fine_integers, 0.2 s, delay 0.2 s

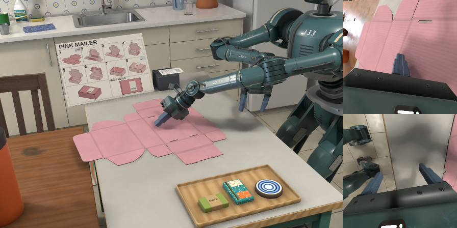R 321 14 837, 24 1 -97, 96 13 24, 99. L 718 -16 827, 69 -25 -68, -73 -26 -64, 0. Base. Camera 1000 1309 1515, -22 -87 -43, -96 27 -4
32150,1383,83748,19484,22226,2524,9916,71830,-1577,82653,-20271,17111,-10897,0,0,0,0

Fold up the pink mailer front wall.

32136,1533,83271,19388,22319,2547,9916,71797,-1599,80942,-20844,17174,-10985,0,2,-10,0
